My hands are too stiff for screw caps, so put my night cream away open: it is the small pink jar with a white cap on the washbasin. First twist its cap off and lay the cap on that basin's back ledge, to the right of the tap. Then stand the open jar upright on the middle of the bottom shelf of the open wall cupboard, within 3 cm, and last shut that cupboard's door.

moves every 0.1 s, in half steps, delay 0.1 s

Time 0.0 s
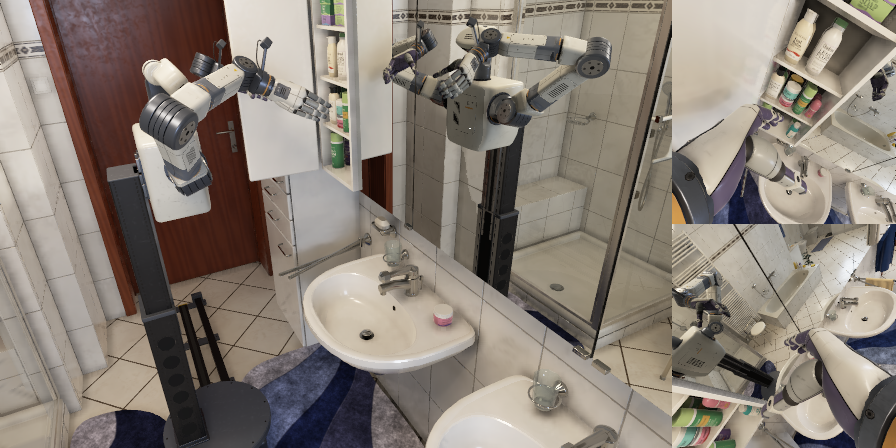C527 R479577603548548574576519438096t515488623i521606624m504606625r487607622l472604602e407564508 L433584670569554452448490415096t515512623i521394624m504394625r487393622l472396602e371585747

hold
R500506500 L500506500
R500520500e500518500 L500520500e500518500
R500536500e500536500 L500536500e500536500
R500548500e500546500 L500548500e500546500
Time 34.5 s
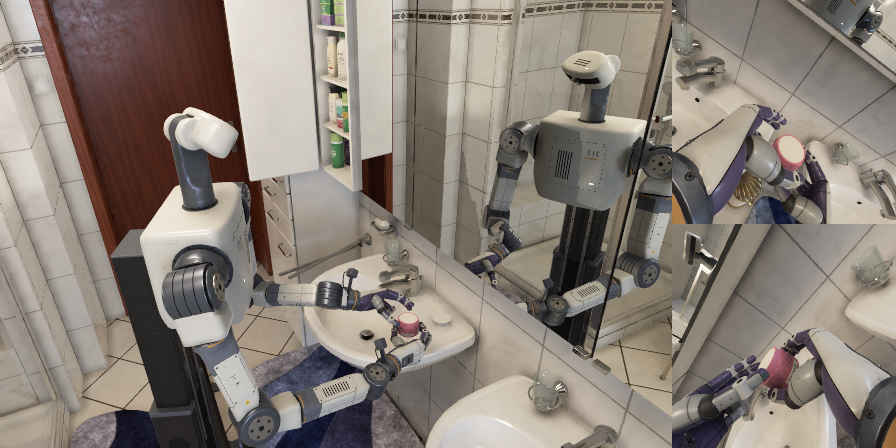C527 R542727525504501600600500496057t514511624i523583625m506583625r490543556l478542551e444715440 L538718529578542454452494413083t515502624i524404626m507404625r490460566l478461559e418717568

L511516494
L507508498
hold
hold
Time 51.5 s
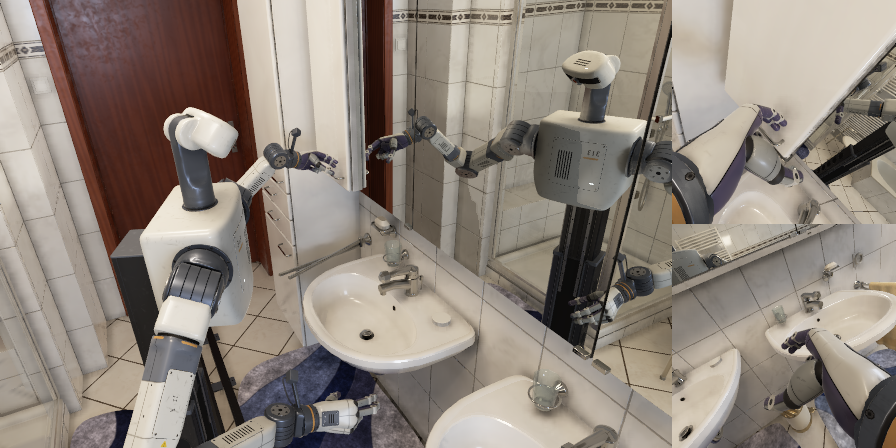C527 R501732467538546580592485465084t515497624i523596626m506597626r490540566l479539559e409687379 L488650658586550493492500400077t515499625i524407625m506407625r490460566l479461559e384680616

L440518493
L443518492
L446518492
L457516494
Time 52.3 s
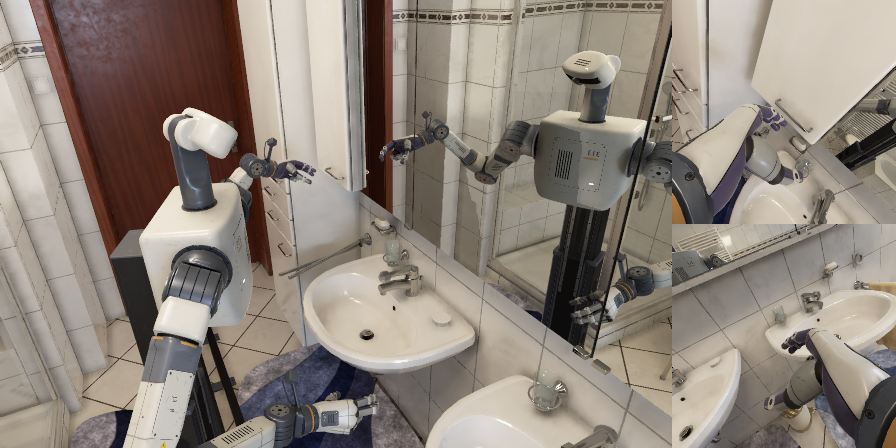C527 R501732467538546580592485465084t515497624i523596626m506597626r490540566l479539559e409687379 L469656656587550493492500400077t515499625i524407625m506407625r490460566l479461559e372687600

hold
hold
hold
hold
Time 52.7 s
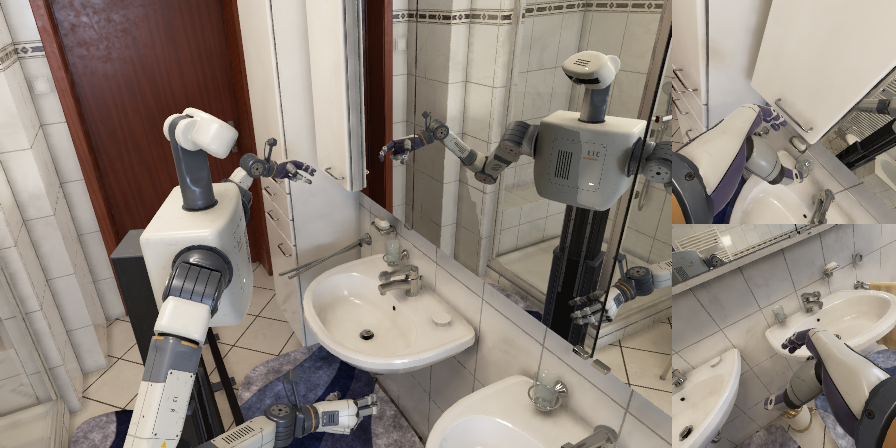C527 R501732467538546580592485465084t515497624i523596626m506597626r490540566l479539559e409687379 L469656656586550493492500400077t515499625i524407625m506407625r490460566l479461559e372687600

L500500500
hold
hold
hold
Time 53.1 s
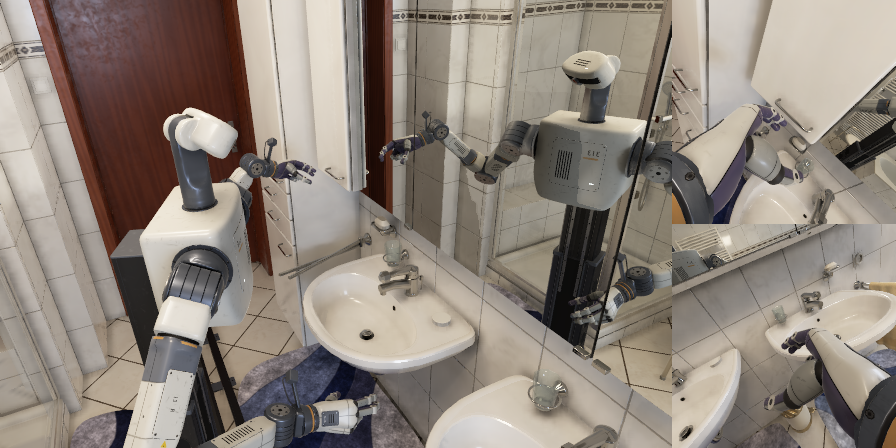C527 R501732467538546580592485465084t515497624i523596626m506597626r490540566l479539559e409687379 L469656656586550493492500400077t515499625i524407625m506407625r490460566l479461559e372687600

hold
hold
hold
hold
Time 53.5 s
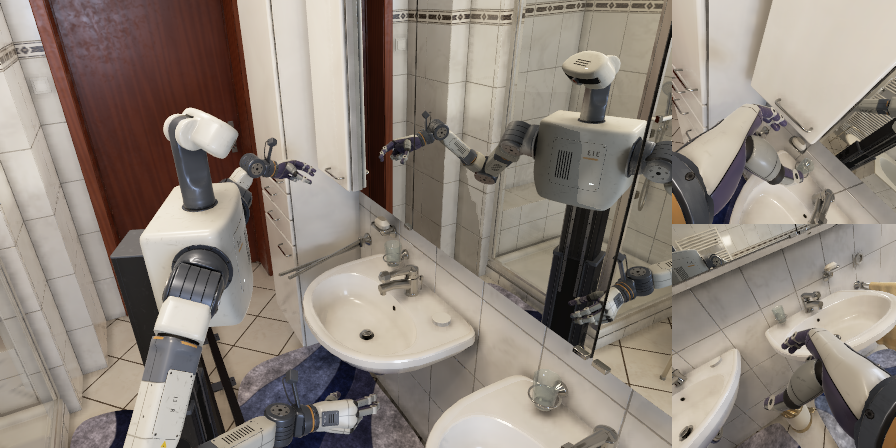C527 R501732467538546580592485465084t515497624i523596626m506597626r490540566l479539559e409687379 L469656656586550493492500400077t515499625i524407625m506407625r490460566l479461559e372687600

done
